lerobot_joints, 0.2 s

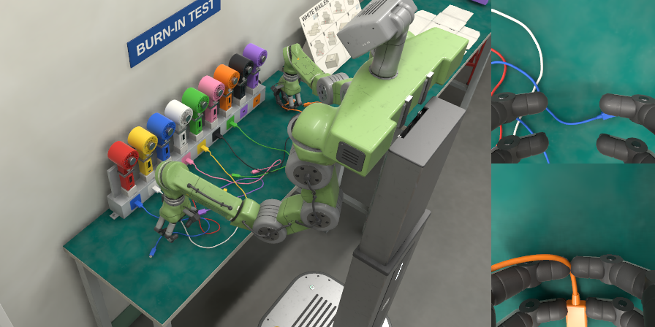R joints 30 37 9 37 151 102 134, 561 -461 -3, 1 4 -100, 96 -28 0, 0, tips 18 -9 130, 18 6 130, -18 16 129, -18 -12 129. L joints 22 -16 51 80 114 155 1, 427 338 110, 0 0 -100, 0 100 0, 38, tips 18 27 131, 18 -27 131, -18 -27 130, -18 27 130. Torso joints 753. Base. Camera -345 1065 1531, 40 -55 -73, -79 -61 3
{"right_j1.pos": 29.8, "right_j2.pos": 37.4, "right_j3.pos": 9.3, "right_j4.pos": 37.4, "right_j5.pos": 150.8, "right_j6.pos": 101.8, "right_j7.pos": 134.5, "right_grip.pos": 0, "right_thumb_x.pos": 18.2, "right_thumb_y.pos": -8.8, "right_thumb_z.pos": 130.0, "right_index_x.pos": 18.4, "right_index_y.pos": 5.6, "right_index_z.pos": 130.4, "right_middle_x.pos": -18.4, "right_middle_y.pos": 16.1, "right_middle_z.pos": 129.2, "right_ring_x.pos": -18.4, "right_ring_y.pos": -12.0, "right_ring_z.pos": 128.9, "left_j1.pos": 22.3, "left_j2.pos": -15.8, "left_j3.pos": 51.3, "left_j4.pos": 80.4, "left_j5.pos": 113.7, "left_j6.pos": 155.5, "left_j7.pos": 1.2, "left_grip.pos": 30, "left_thumb_x.pos": 18.1, "left_thumb_y.pos": 27.0, "left_thumb_z.pos": 131.1, "left_index_x.pos": 18.4, "left_index_y.pos": -27.1, "left_index_z.pos": 130.7, "left_middle_x.pos": -18.4, "left_middle_y.pos": -27.4, "left_middle_z.pos": 130.3, "left_ring_x.pos": -18.4, "left_ring_y.pos": 27.3, "left_ring_z.pos": 130.3, "t1.pos": 752.9, "forward.pos": 0.0, "left.pos": 0.0, "turn_left.pos": 0.0}

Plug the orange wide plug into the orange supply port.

{"right_j1.pos": 30.2, "right_j2.pos": 34.5, "right_j3.pos": 12.5, "right_j4.pos": 40.0, "right_j5.pos": 148.9, "right_j6.pos": 106.2, "right_j7.pos": 131.9, "right_grip.pos": 0, "right_thumb_x.pos": 18.2, "right_thumb_y.pos": -1.9, "right_thumb_z.pos": 126.2, "right_index_x.pos": 18.4, "right_index_y.pos": -6.1, "right_index_z.pos": 123.4, "right_middle_x.pos": -18.4, "right_middle_y.pos": 5.9, "right_middle_z.pos": 124.9, "right_ring_x.pos": -18.4, "right_ring_y.pos": -2.9, "right_ring_z.pos": 124.9, "left_j1.pos": 22.3, "left_j2.pos": -15.9, "left_j3.pos": 51.4, "left_j4.pos": 80.4, "left_j5.pos": 113.7, "left_j6.pos": 155.6, "left_j7.pos": 1.1, "left_grip.pos": 30, "left_thumb_x.pos": 18.7, "left_thumb_y.pos": 27.8, "left_thumb_z.pos": 131.0, "left_index_x.pos": 18.4, "left_index_y.pos": -26.7, "left_index_z.pos": 130.5, "left_middle_x.pos": -18.4, "left_middle_y.pos": -27.9, "left_middle_z.pos": 130.2, "left_ring_x.pos": -18.4, "left_ring_y.pos": 27.6, "left_ring_z.pos": 130.2, "t1.pos": 752.7, "forward.pos": 0.0, "left.pos": 0.0, "turn_left.pos": 0.0}
